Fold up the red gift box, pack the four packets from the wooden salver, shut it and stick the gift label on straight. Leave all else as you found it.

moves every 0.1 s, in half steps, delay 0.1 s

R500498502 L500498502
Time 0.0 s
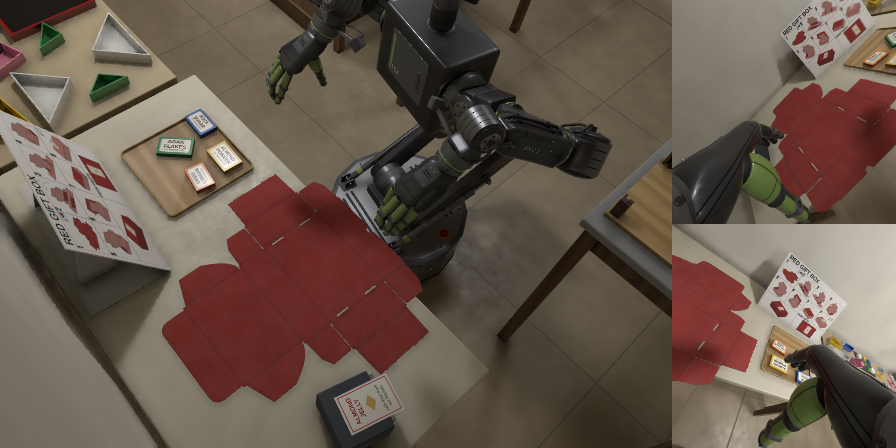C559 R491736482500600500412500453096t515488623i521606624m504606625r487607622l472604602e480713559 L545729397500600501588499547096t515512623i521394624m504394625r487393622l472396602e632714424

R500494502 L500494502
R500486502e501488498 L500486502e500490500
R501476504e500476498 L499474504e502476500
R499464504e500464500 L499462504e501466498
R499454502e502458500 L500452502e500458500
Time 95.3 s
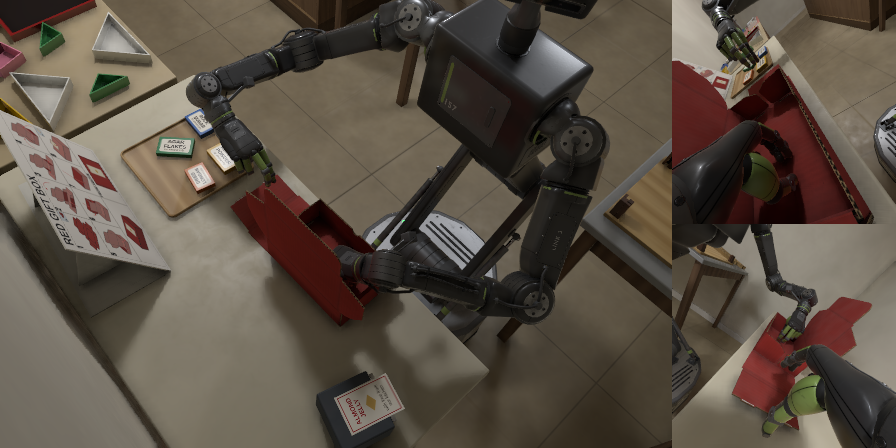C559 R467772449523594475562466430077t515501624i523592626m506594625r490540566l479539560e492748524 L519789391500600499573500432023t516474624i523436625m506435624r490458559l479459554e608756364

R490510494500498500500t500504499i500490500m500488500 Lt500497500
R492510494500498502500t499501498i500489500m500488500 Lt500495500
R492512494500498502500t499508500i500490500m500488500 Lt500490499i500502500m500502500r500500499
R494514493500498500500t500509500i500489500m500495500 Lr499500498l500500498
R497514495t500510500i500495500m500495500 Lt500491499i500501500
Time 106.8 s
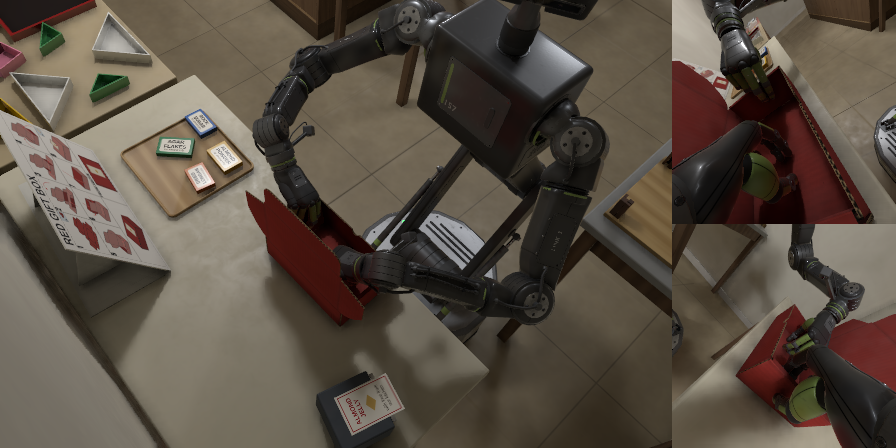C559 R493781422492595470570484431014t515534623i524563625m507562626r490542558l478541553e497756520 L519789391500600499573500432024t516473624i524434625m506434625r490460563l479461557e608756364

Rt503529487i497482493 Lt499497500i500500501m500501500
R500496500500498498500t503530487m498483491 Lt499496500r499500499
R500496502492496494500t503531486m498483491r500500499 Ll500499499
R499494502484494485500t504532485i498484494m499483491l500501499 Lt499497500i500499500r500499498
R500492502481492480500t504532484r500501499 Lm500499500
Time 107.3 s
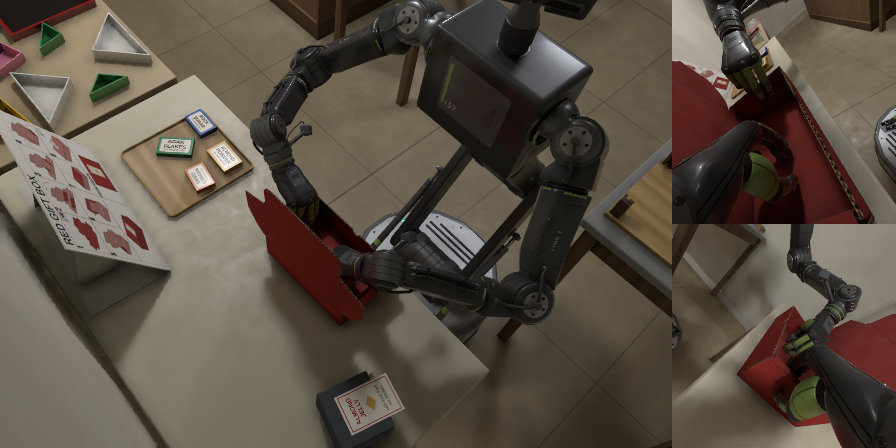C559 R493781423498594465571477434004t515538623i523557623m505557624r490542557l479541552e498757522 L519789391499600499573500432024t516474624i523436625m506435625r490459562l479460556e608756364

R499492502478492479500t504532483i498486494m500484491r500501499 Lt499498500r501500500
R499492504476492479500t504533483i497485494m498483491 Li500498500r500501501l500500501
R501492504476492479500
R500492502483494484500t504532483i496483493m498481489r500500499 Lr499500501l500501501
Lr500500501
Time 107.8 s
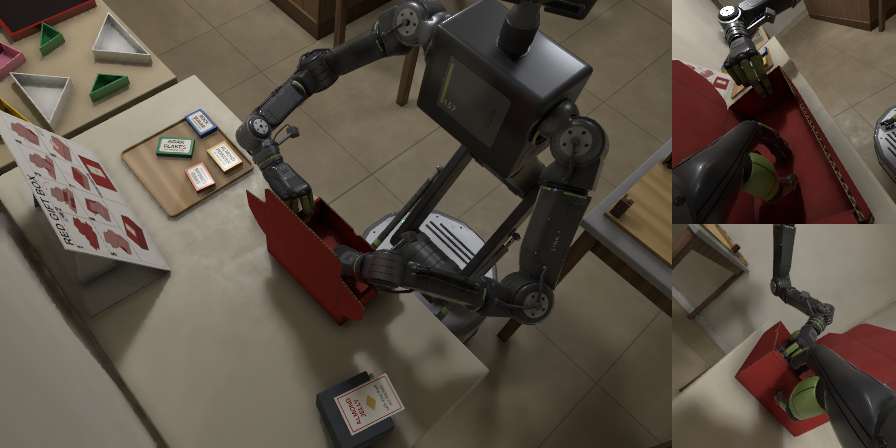C559 R493781423516585449569454444005t515538623i523558625m505557625r490543557l478542551e502761522 L519789391500600499573500432025t516473624i523435625m506434625r490460563l478460557e608756364

R502490500495498497500 Lt499498500
Lt499497500i500500501m500501500
R502492500m502484490 L506524500t499496500r500500499l501500499
R503498497502500501500t504526488i500486495m502486492l500500499
R507504494508502506500t503522491i501489496m502489493 Lt499497499i500499500r500499498l500499499
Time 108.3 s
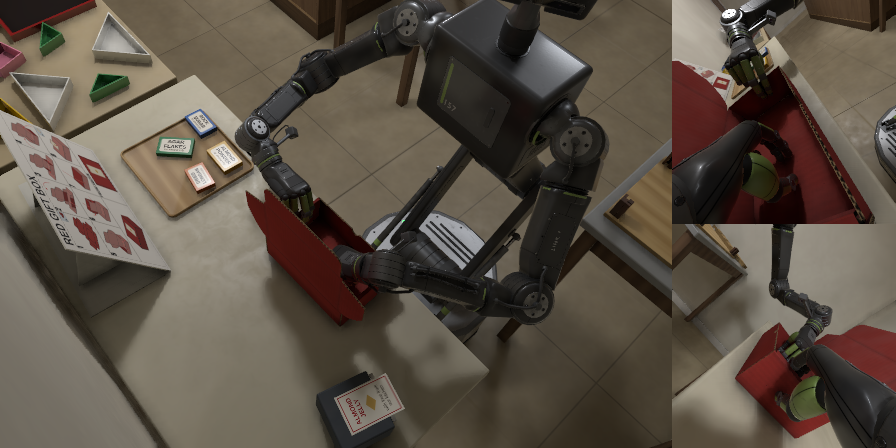C559 R493781423514586450569456443005t514538623i521558624m505557625r490543556l478542551e502761522 L519789391499600499573500432024t516474624i523435625m506434625r490460563l479461557e608756364

R509508494511504510500t502519493i500491497 Lm500499500r500499499
R511514493513504511500t501517493i499493497m499490494 Lt499498500
R512520491518506516500t500515495i499494498m499491495 Lr500500501l500500501
R514526488524508521500t500514495 Lt500494499i501500500m500501499
R514530488526508522500i500496498m500493496 L504524499r499500499l501500499
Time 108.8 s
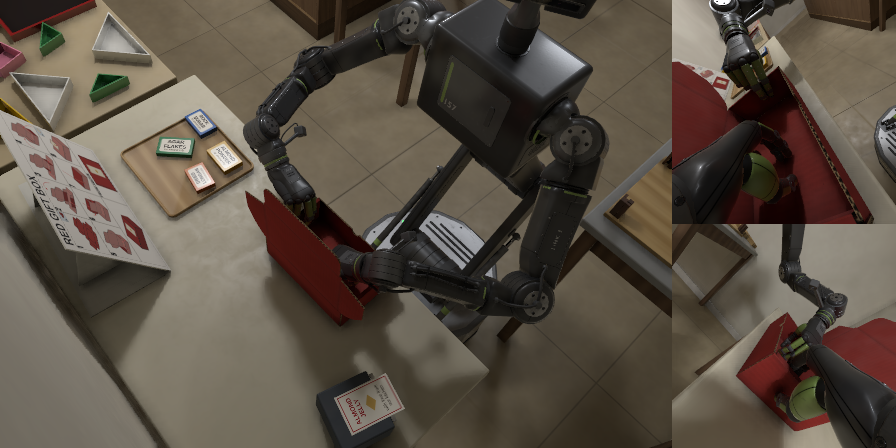C559 R493782423498593463571475434005t514537623i523556624m506556624r490543556l478542550e499758522 L519789391500600499573499432025t514474624i523435625m506434625r490459562l478460557e608756364

R513534486528508522500t503515495i499495498m500495497 Lt501494499m500501500r499500498l501500498
R511536487525506516500m500495498 L503526497t501493499i500501500m500501500r500500497
R508534492517504510500t504516495i499497499 Lt501491499i499502500m500502500l500500498
R507534494511502503500m500497500 Lr500499497l500500498
R507536494 Lt501492499i500502500m500501500l500499498
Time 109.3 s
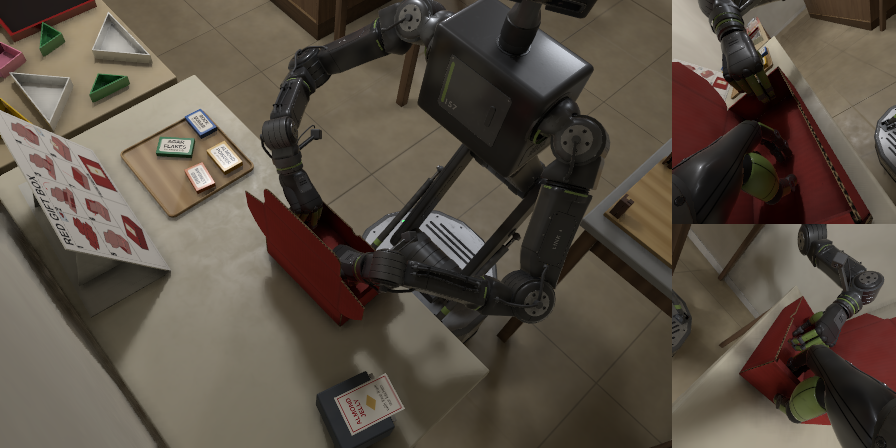C559 R494783422482596478568496427005t513534623i522554623m506554623r490543555l478542550e496756518 L519789391499600499574500432023t514473624i523435625m506436624r490459559l479460554e608756364

R505538495 Lt501494499i500501500m500499500
Rt504517495 Lt501496500
R505538497 Lt501497500i500499500m500498501r500500501l500500501
Ri500499500 Lr500500503l500501502
R505538497 Lt501498500r500501503l501501503
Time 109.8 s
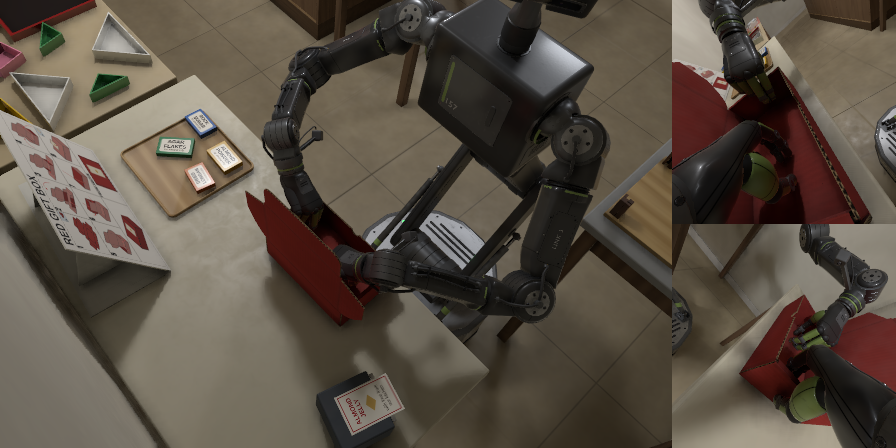C559 R494784422482596478569496427006t513533624i522554623m506553623r490543554l478542550e496756518 L519789391499600499574500432024t514473624i523434625m506435625r490458559l478459554e608756364

Lm500499500r500501503
Lt501499500r500501503l501500502
Lt501498500
Rt503515496 Lt501497500r500500501l500500501
R507532496503500497500t501506499m500499500r500500501 L502520500t501498500
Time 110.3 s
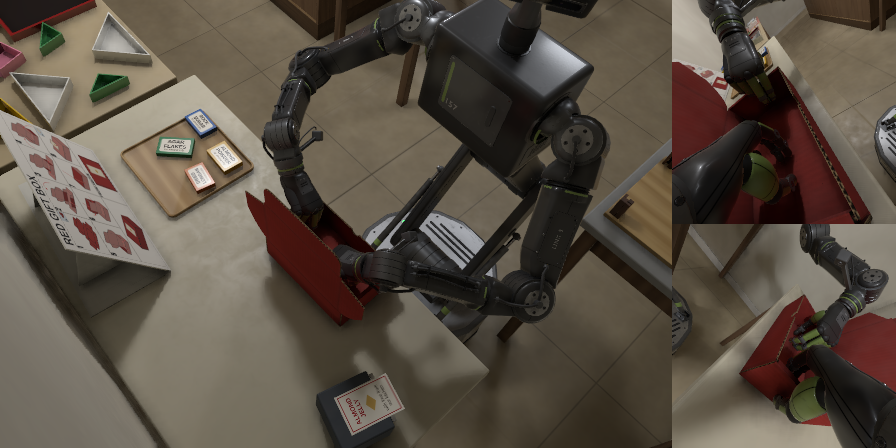C559 R494784422482596478569496427006t513533624i522554623m506553623r490543554l478542550e496756518 L519789391499600499573500432024t514473624i523435625m506434625r490460563l479460557e608756364

R509524494t500499500i500501500m500501500 L500514500t501500500i500498500m500498500r500500502l500500502
R509516494502498500500t500498499i500503500m500503500 L498508500500500502500t501502501i500496501m500497501l500501502
R509504496t500498499i500506500m500506500r500500501 L497502503r500500502l500501502
R508476498500500500500t501491499i501516501m500517501r500500504l501498502 L499486502i500496501m500498500r500500502
R504444501t502488499i501519502m500520502r500497505l501498505 L502468501t499500500r500500501
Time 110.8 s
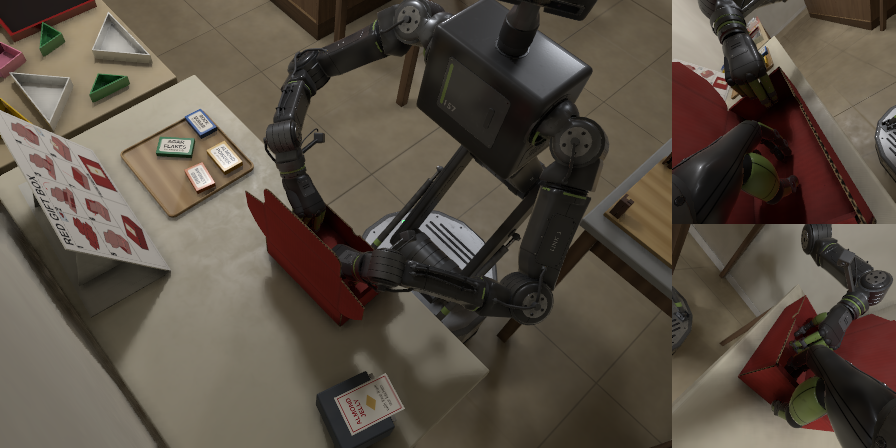C559 R495783420482596477569496428021t513525624i523560623m506560623r490543555l478541551e496756517 L518788392499600499574500432030t516476625i523431625m506431626r490460565l478461559e607756364

R496414507501506498500t502489500i501515502m500516502r500498505l500499504 L504446501
R487396516505512495500t501496500i500508501m500508501r500498507l500499506 L505434503i500501500
R467420531510526489500t501501501 L502428501
R448464546514540482500i500502500r500500504l501499504 L502430500
R437490553517546477500m500501500r500500502 L509432494500498500500
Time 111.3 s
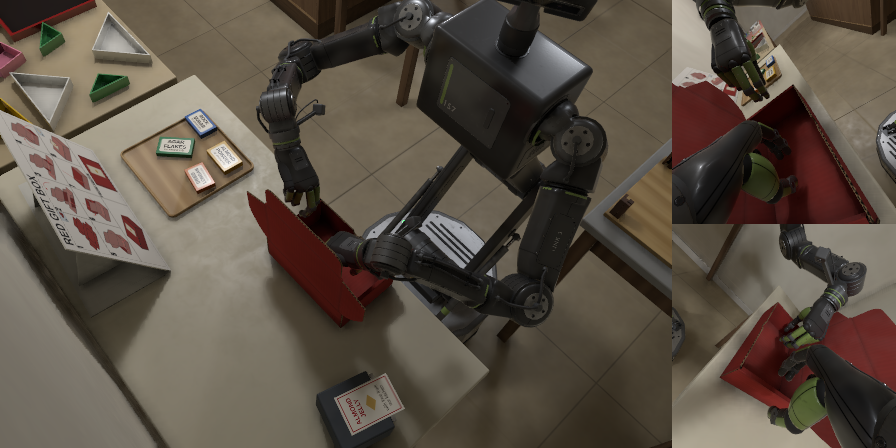C559 R488763427486598486554496416045t515516624i523576625m506576625r490540564l478539558e490747519 L519771391499600499574500432030t515476624i523431626m506431625r490460566l478461559e604750361

R433498554515548478500r500500502 L519438487500494502500
R434502550512550481500 L535454475503490503500
R435506545511552485500 L548470463503486505500
R433506537506552492500 L555484455503484505500
R432506532503554497500 L554488453503484505500
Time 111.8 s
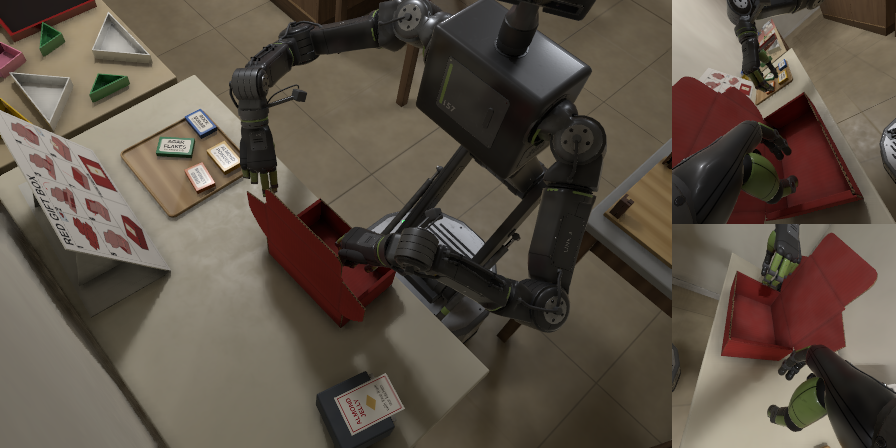C559 R470764440500600499508499400045t515517625i523577625m506577625r490540566l479539559e490743529 L528760384495600500580504440030t515476624i523431626m506431625r490460566l478461559e614747356

R433508529502556500500 L555490455505484505500
R433508527500554502500 L555490457505484505500
R433508527500554502500 L555490455503482505500
R433508527500556502500 L557490455503482505500
R433508527500556502500 L557492455503484505500
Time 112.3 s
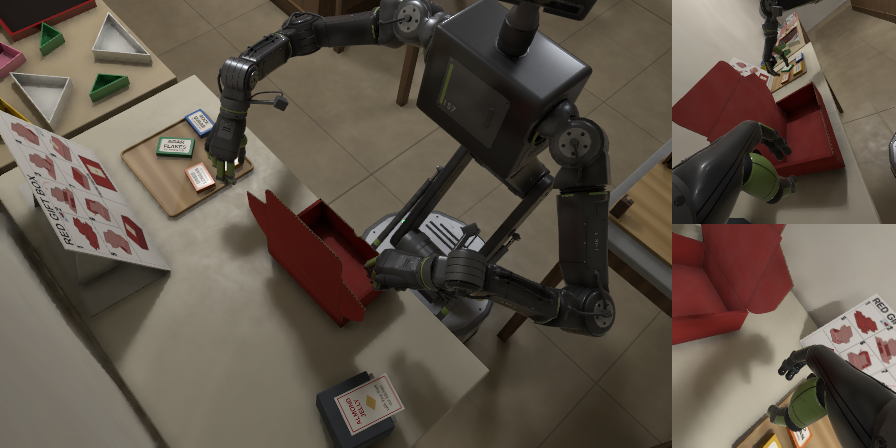C559 R451766448500600500457500410045t515517625i523577625m506577625r490540566l479539559e492742534 L542758371489599503588511455030t515476624i523431626m506431625r490460566l478461559e635745353

R433508527500554502500 L555490455503484505500
R434508525500554502500 L553490456503484505500
R436508524500554502500 L553490458503484505500
R446506522500544500500 L545492466503486505500
R463502516500530500500 L531494476503490503500
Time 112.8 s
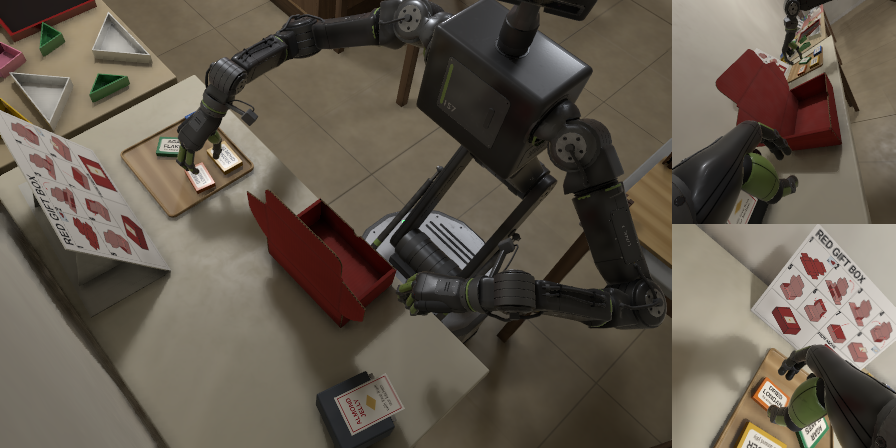C559 R433769455500600499420500441045t515517625i523577625m506577625r490540566l479539559e491742532 L556756360483598505593517469030t515476624i523431626m506431625r490460566l478461559e656739355

R480502509500518502500 L517496487
L507498496
hold
hold
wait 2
L504498501
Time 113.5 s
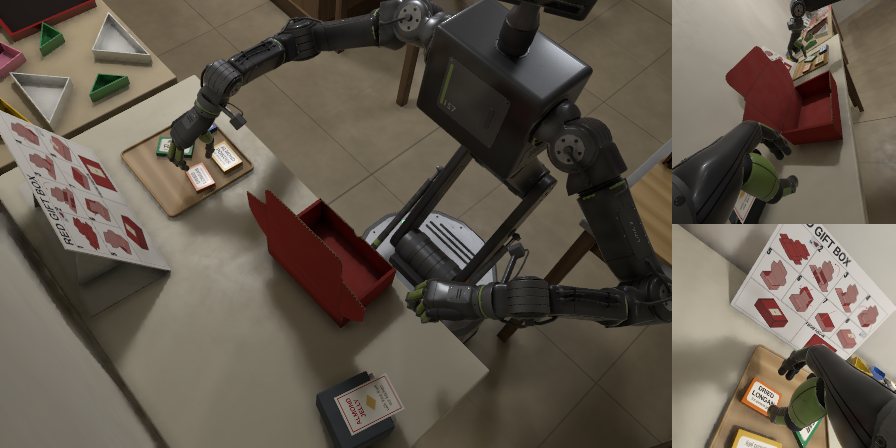C559 R430769456500600500415500447045t515517625i523577625m506577625r490540566l479539559e491743530 L558756358483598505594518471030t515476624i523431626m506431625r490460566l478461559e658737356

L506498500
hold
hold
hold
R499514504t500492499i500508500m500508500
R498530507
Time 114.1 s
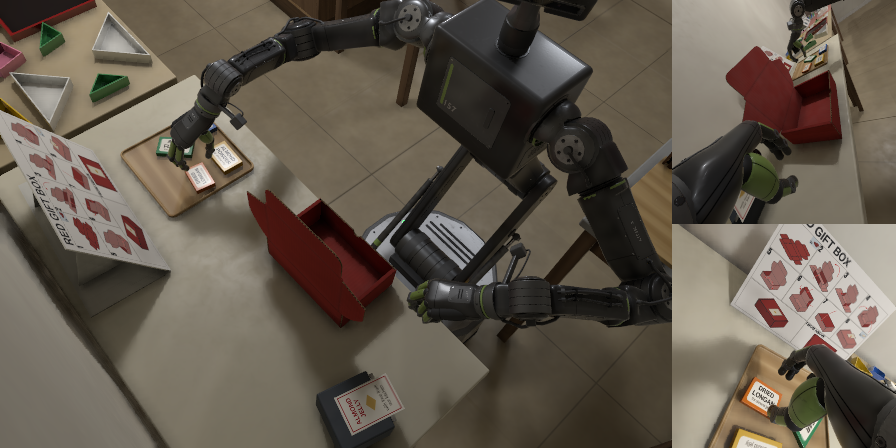C559 R430771456500600500415499447048t515515625i523578625m506579625r490540566l479539559e491743531 L559756358483598505594518471030t515476624i523431626m506431625r490460566l478461559e659737356

R500544506t500493500
R500550506500502500500
R501554504
R500552502 L502498501
R500536502
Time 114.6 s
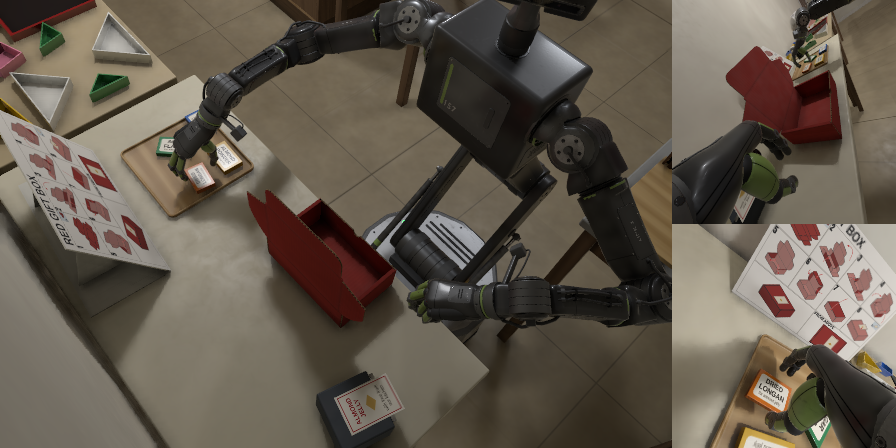C559 R430783457500600500415500448061t515508625i523585625m506585625r490540566l479539559e494748531 L559755358483598505594518471030t515476624i523431626m506431625r490460566l478461559e659737356

R502520501
R502508501
hold
hold
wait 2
R500496502
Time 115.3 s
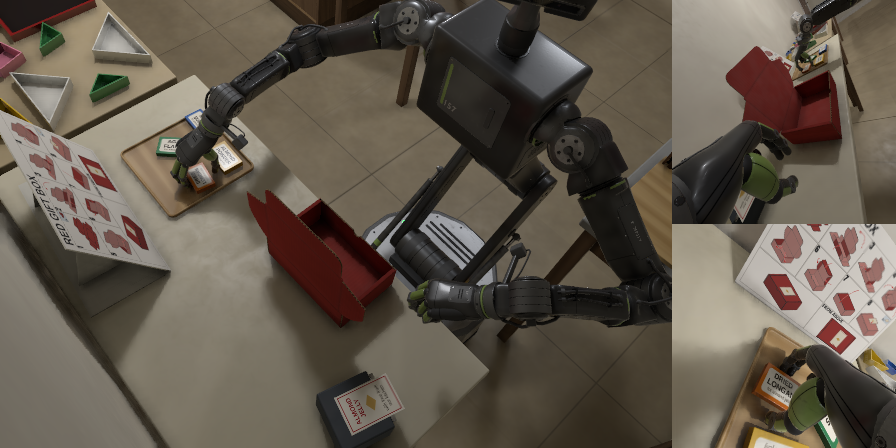C559 R429787457500600500415500448061t515508625i523585625m506585625r490540566l479539559e495749531 L559756358483598505594518471030t515476624i523431626m506431625r490460566l478461559e659737356

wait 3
Rt500506500i500490500m500489500
hold
Rt500506500i500495500m500495500
Rt500504500i500497500m500497500
Ri500499500
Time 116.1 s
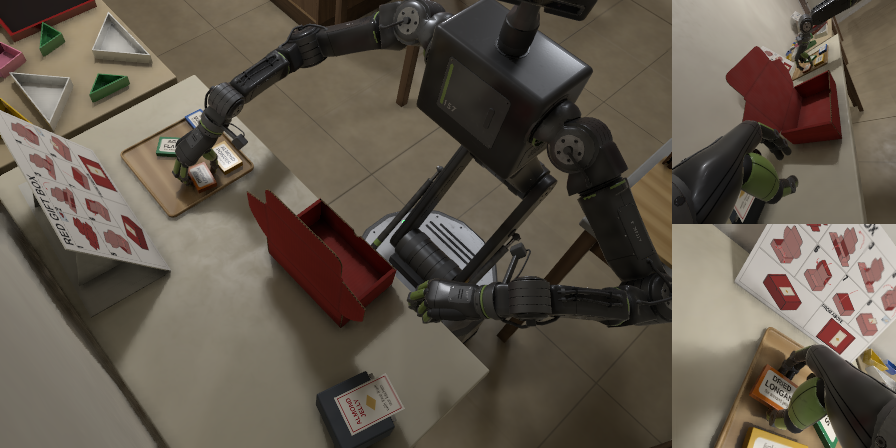C559 R429787457500600500415500448048t515513625i524576625m506576625r490540566l479539559e495749531 L559755358483598505594518471030t515476624i523431626m506431625r490460566l478461559e659737356

Rt501510499i500494500m500494499r500500498l500501498
Rt501516498i499492499m500492498r500500497l501500497
Rt501517498l501500497
Rt501519497i499490498m499490497r500500497l501500497
Rr500500497
Rl500500498
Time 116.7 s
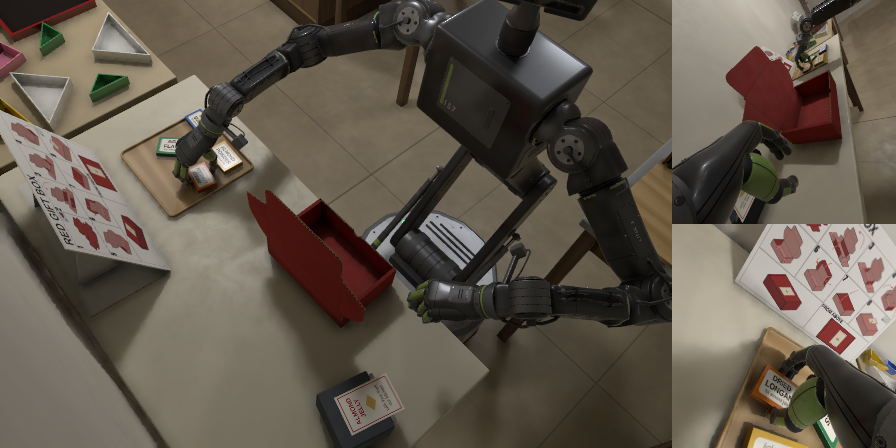C559 R429787457500600500415500448045t515515625i523575625m506575625r490540562l479539555e495749532 L559755358483598505594518471030t515476624i523431626m506431625r490460566l478461559e659737356

Rm500490498r500500497l500500498
hold
R502482501r500501497l500501498
R502456501
R510430498500498500500
R527414493r499501498l500501499
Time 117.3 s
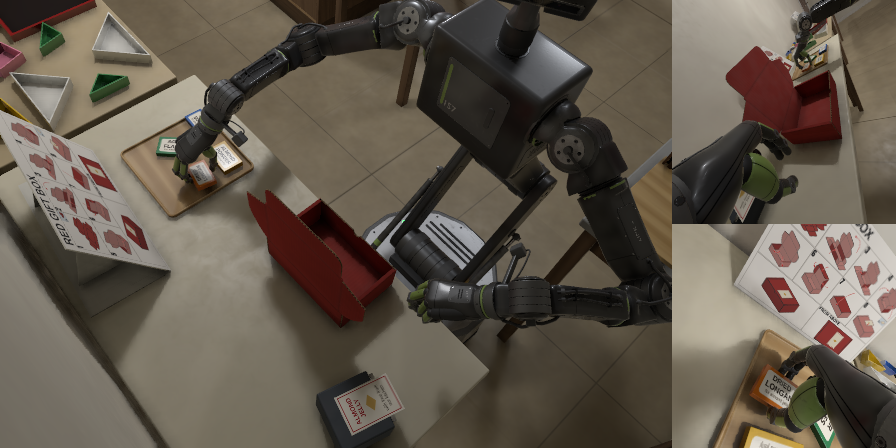C559 R430781457500600500415500448045t515515625i523575625m506574625r491541558l479540552e493746532 L559756358483598505594518471030t515476624i523431626m506431625r490460566l478461559e659737356

R537416491500498500500
R535438491
R523464494
R512484497t501518497m500491498r500502499l500501500
R504494501500498500500
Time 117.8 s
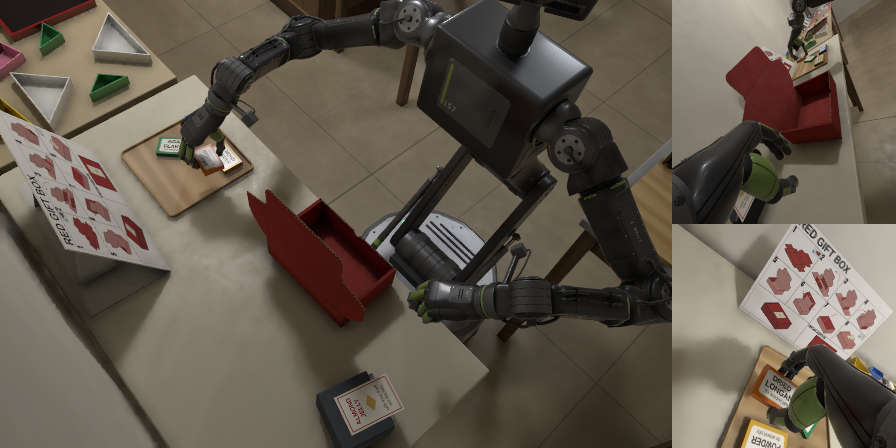C559 R437766455500600500415500447045t515515625i523575625m506574625r490542556l478541551e491743532 L559756358483598505594518471030t515476624i523431626m506431625r490460566l478461559e659737356

hold
R500498502
R517496496
R546494486500496500500
R579492478500494500500t500517497i499492498
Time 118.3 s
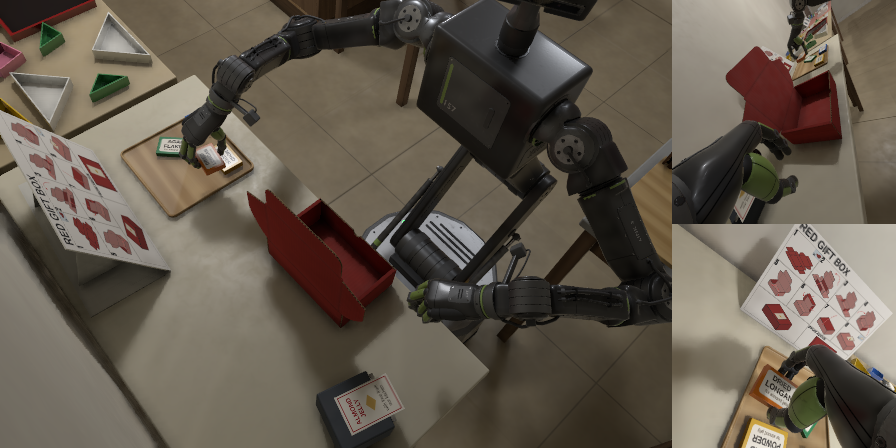C559 R440765454500600500416500446045t515515625i524575625m507575626r490543556l478542551e492743533 L559755358483598505594518471030t515476624i523431626m506431625r490460566l478461559e659737356

R604488470500492500500
R618488460500490498500i499492499
R618490454500490498500t501518497m499491497
R608492438500490498500t502519497i500491499
R593494419500490500500
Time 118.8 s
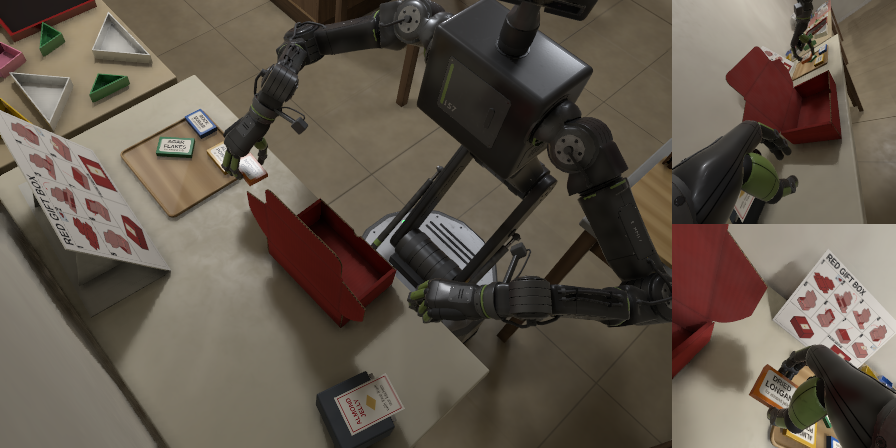C559 R468763443500600500421500439045t515515624i523575625m506574625r490543556l478542551e493749525 L559755358483598505594518471030t515476624i523431626m506431625r490460566l478461559e659737356

R583496405500490500500t501518497
R580496401500490500500i499492499
R581498405501492498500e507510389
R584498409500496498500t501517498
R586498408m500492498 L501496504
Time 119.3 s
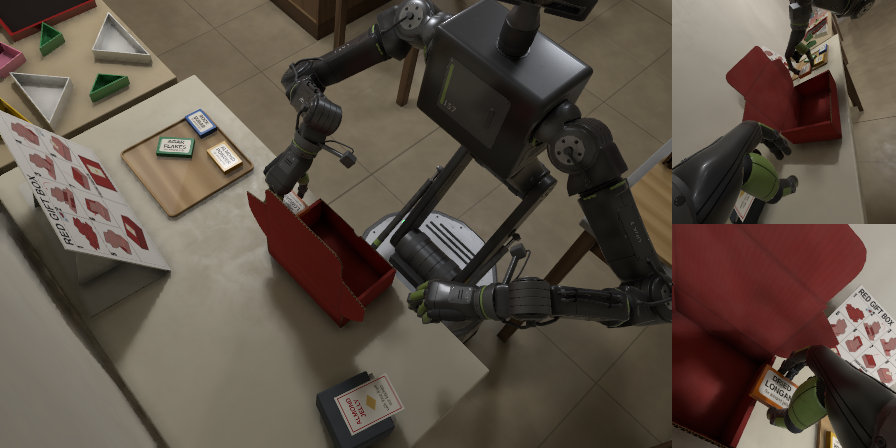C559 R491763417501600501426501433045t515515624i524575626m506574625r490543556l478542551e494753495 L559756358483598505594518471030t515476624i523431626m506431625r490460566l478461559e659737356

R587498410t501516498
R587498410e533490395
R587500410i499493499e519462404
R572526426e502452434
R546570453t501515498e504482474
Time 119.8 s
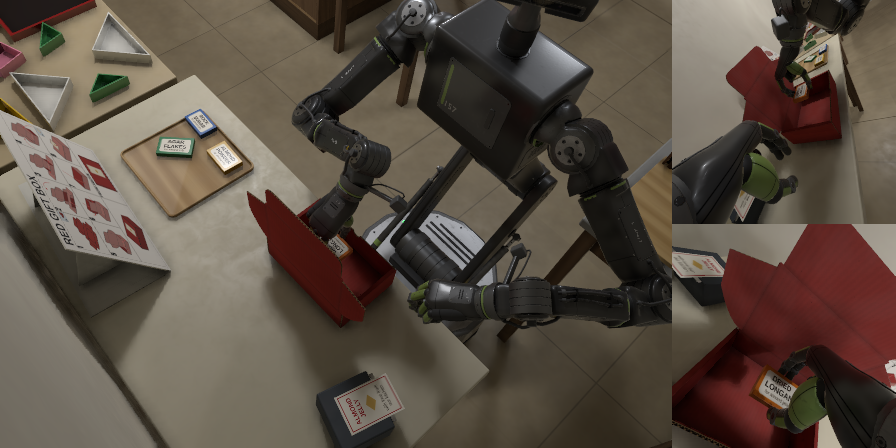C559 R515764392500600500426500433045t515514625i523575626m506574625r490543556l478542551e500747469 L559755358483598505594518471030t515476624i523431626m506431625r490460566l478461559e659737356

R522594480e514520505
R507588496498498500500m500493498
R501566504
R499542504
R499524504
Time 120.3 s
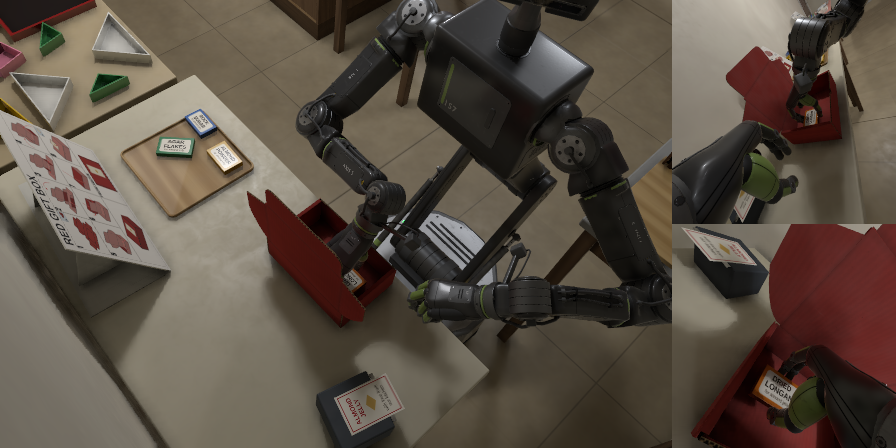C559 R519785387500600500426500432045t515514625i523575626m507574625r490543556l478542551e503753471 L559755358483598505594518470030t515476624i523431626m506431625r490460566l478461559e659736356

R499516504
R499508502
R500502502
hold
hold
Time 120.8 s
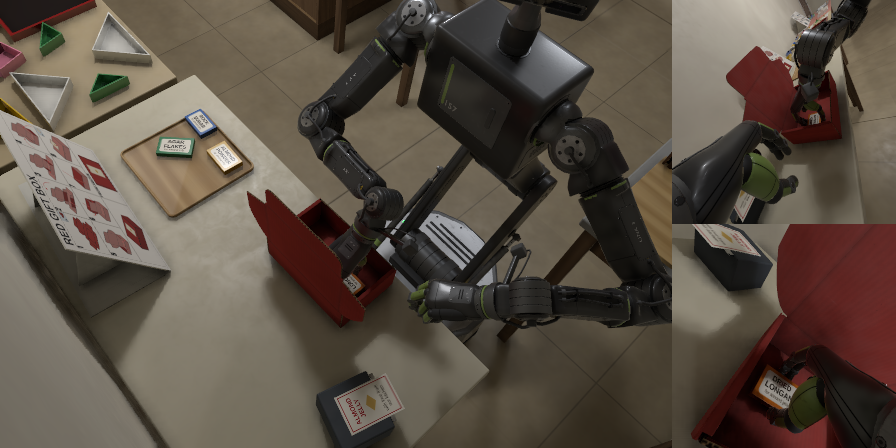C559 R519788387500600500426500432045t515514625i523575626m507574625r490543556l478542551e504754472 L559755358483598505594518471030t515476624i523431626m506431625r490460566l478461559e659736356

hold
R499500502
R499502502
hold
hold
Rt500508499i500496499m500496499
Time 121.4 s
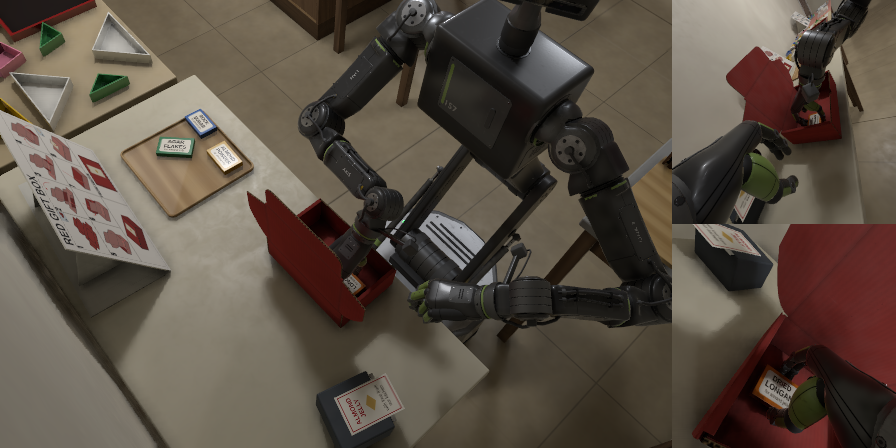C559 R519789387500600500426500432047t515513624i524575625m507574625r490543556l478542551e504754472 L559755358483598505594518471030t515476624i523431626m506431625r490460566l478461559e659736356

Rt500499500i500499500m500499500
Rt500498500i500502500m500502500
Rt500496500i500505500m500505500
R501500504t500493500i500512500m500511500r500499502l500499501
Rt500493500i500512500m500512500r500496504l501498505
Rt500494500i500511500m499511500r500499505l500499503
Rt500501500i500506499r500499503l501499505
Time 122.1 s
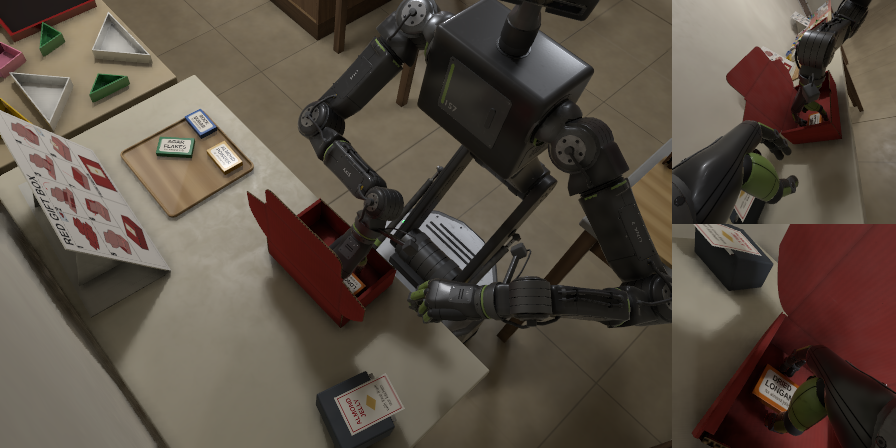C559 R519789387500600500426500432067t515505625i523587626m507586625r490541559l478540555e504755472 L559755358483598505594518471030t515476624i523431626m506431625r490460566l478461559e659736356

Ri500501500m500502500r500500507l501499505
Rt500510500i500495500m500495500r500499504l501499503
R500482502t501516499i500491500m500491499r500500501l500500499
R500452502t501518499i500490500m500489499r500500497l500500497
R499416502t500495500i500501500m500502501r500500502l500500502e486466477
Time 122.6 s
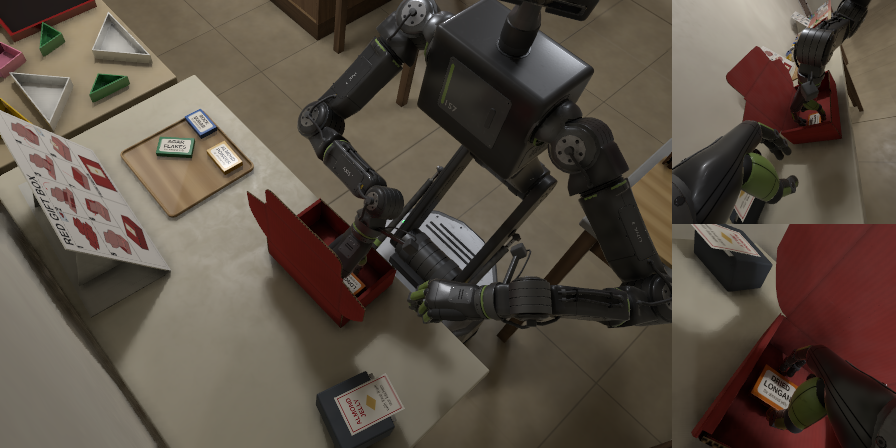C559 R519784387500600500426500432047t516519624i524581625m506580624r490540563l479540557e503753471 L559755358483598505594518471030t515476624i523431626m506431625r490460566l478461559e659736356

R497390505i500504500r500500502l500500502e474442469
R481396523m500506501r500500502e449418492
R452428555r500500501l500500501e434428539
R426464583t500499500e440464581
R414486594e452490605
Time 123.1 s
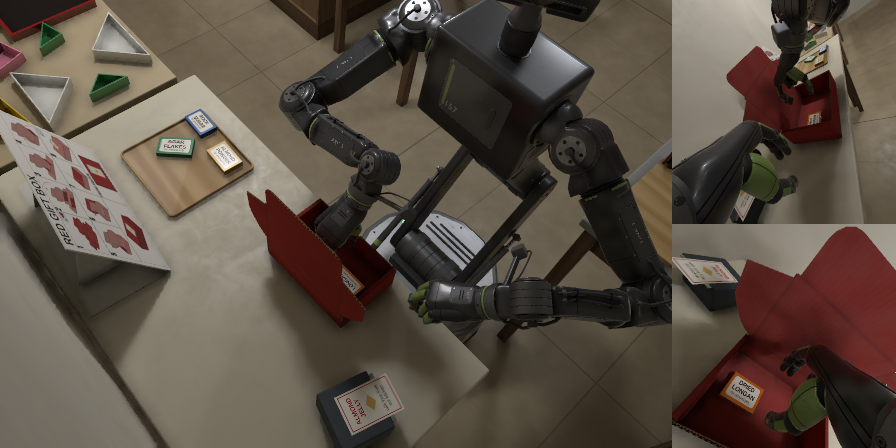C559 R510763397499600500426499432062t515508624i524585625m506585626r490540566l478539559e490738478 L559756358483598505594518471030t515476624i523431626m506431625r490460566l478461559e659737356

R415496596e463494615
R415500596e471488621
R417500595502502500500
R417498597
R422498598500502500500
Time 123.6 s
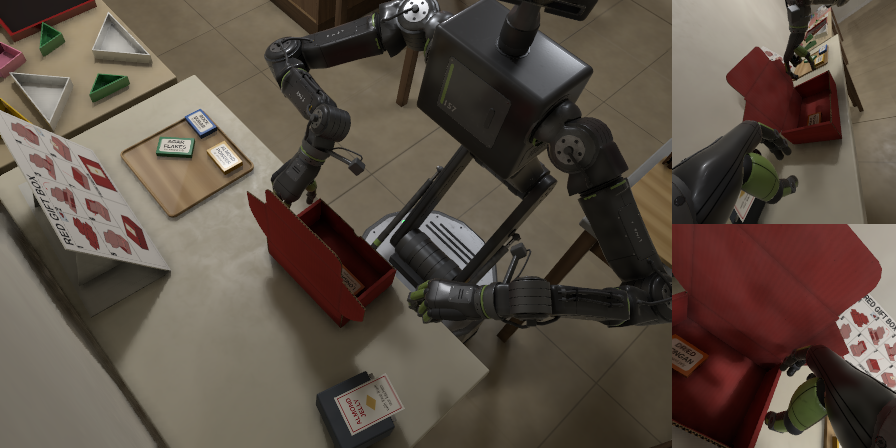C559 R486763423500600500426500433062t515508625i524585625m506585626r490540566l478539560e483735511 L559755358483598505594518471030t515476624i523431626m506431625r490460566l478461559e659736356

R422498600500504500500
R422500600500506500500
R420504600
R417508597500504500500
R416510593500504500500
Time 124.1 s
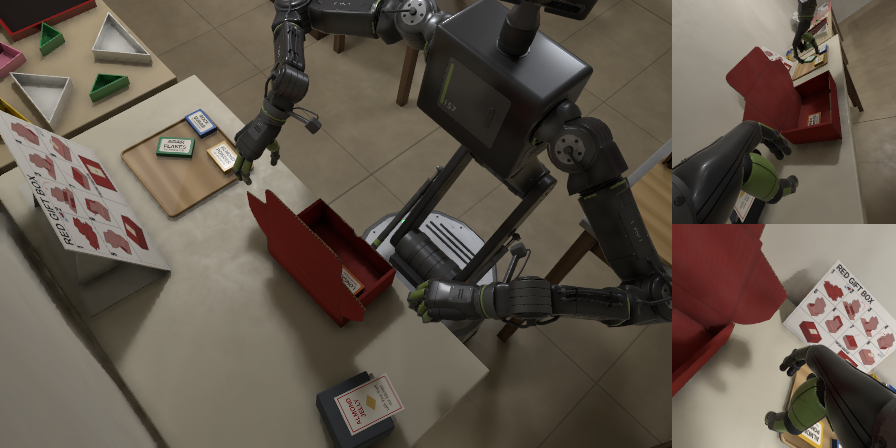C559 R464764450500600500424500436062t515508625i524585625m506585626r490540566l478539560e489725542 L559755358483598505594518471030t515476624i523431626m506431625r490460566l478461559e659737356

R416512591500504500500
R414512592500504500500
R425510581500504500500
R445506561
R469504534
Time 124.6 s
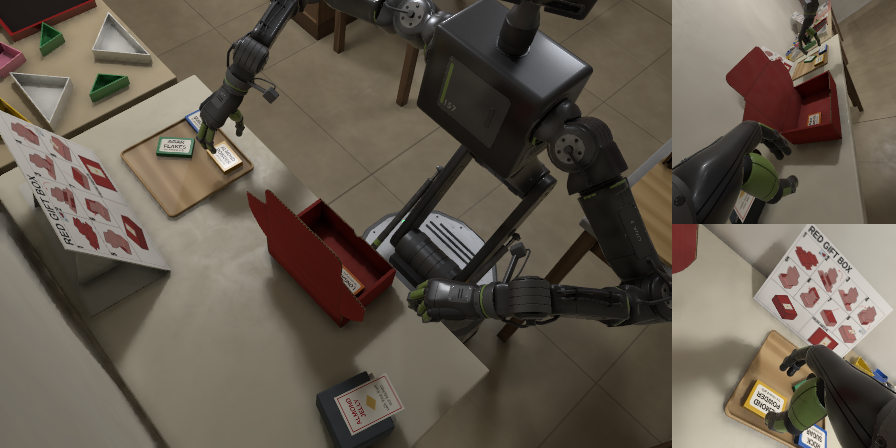C559 R444767472501600500422500438062t515508625i524585625m506585626r490540566l478539560e496716556 L559755358483598505594518471030t515476624i523431626m506431625r490460566l478461559e659737356

R487500516
hold
hold
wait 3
R504500499
hold
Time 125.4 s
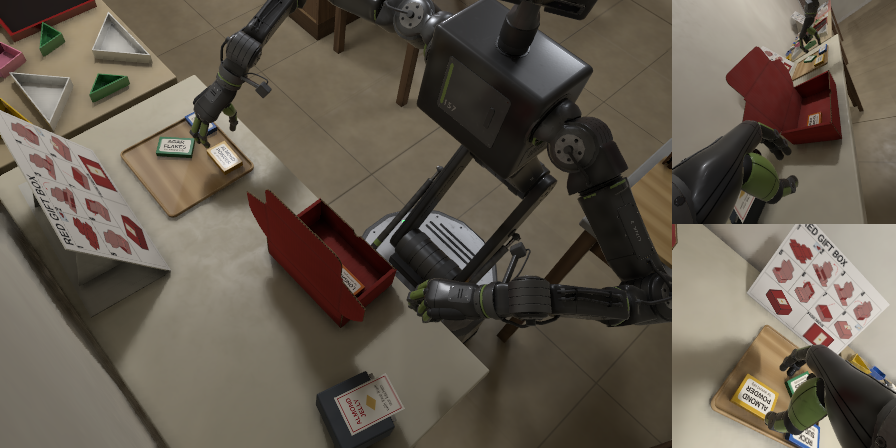C559 R442768474500600500422500438062t515508625i524585625m506585626r490540566l478539560e496716556 L559755358483598505594518471030t515476624i523431626m506431625r490460566l478461559e659737356

hold
hold
R502518501t500499500i500501500m500501500
R504540501
R504560501
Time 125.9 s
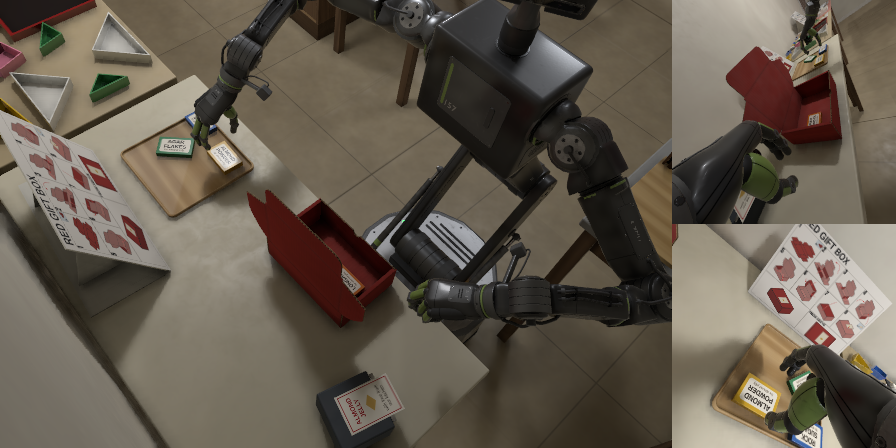C559 R442772473500600500422500438063t515508625i524586625m506586625r490540566l478539560e496717556 L559755358483598505594518471030t515476624i523431626m506431625r490460566l478461559e659737356

R504568501m500501500
R504558501
R502538500
R495518497
R492504492
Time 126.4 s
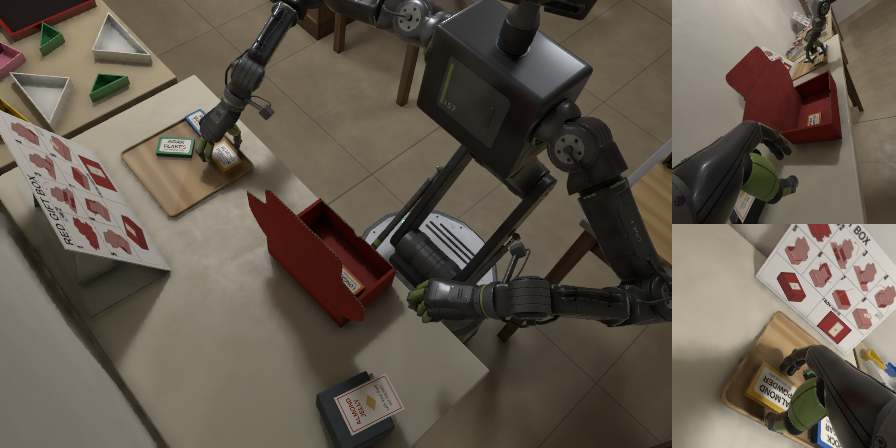C559 R442786473500600500422500438064t515507625i524586625m506587625r490540566l478539560e496721554 L559755358483598505594518471030t515476624i523431626m506431625r490460566l478461559e659737356

R489498490
R489498490
R492504494
R500510498
hold
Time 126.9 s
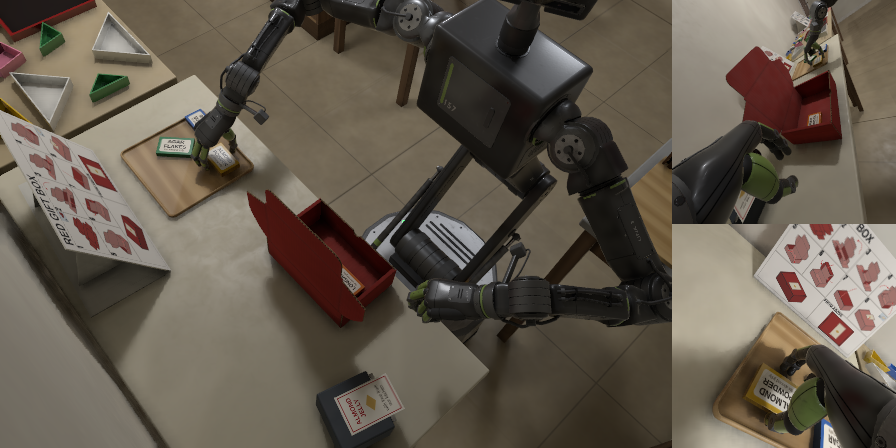C559 R440787471500600500422500438064t515507625i524586625m506587625r490540566l478539560e495724552 L559755358483598505594518471030t515476624i523431626m506431625r490460566l478461559e659737356

hold
R500498502
hold
Rt500505500i500495500m500494500
Rt500510500m500490500
Ri500495500m500495500
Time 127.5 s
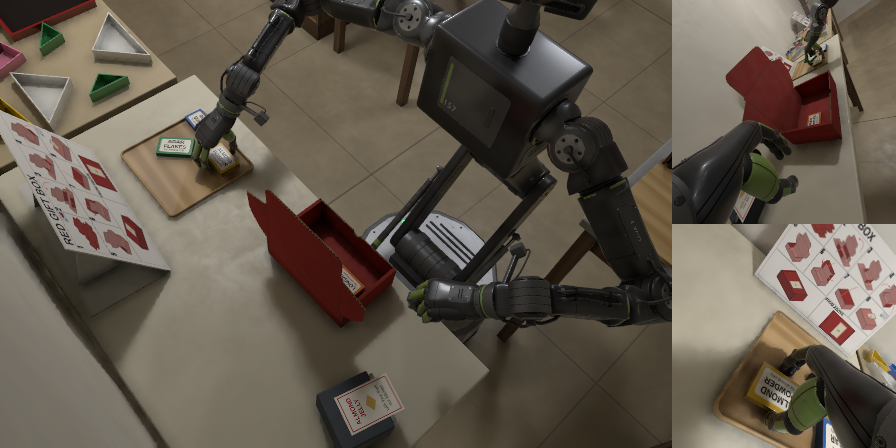C559 R440788471500600500421500438056t515511625i524583625m506582626r490540566l478539560e495724552 L559755358483598505594518471030t515476624i523431626m506431625r490460566l478461559e659737356

Rt500504500i500495500m500495500
Rt500498500i500495500m500500499
Rt500502499i500499500m500498499
Rt501510499i500498500m500496499r500500498l501500498
Rt501518498i499495500m500492499r500500497
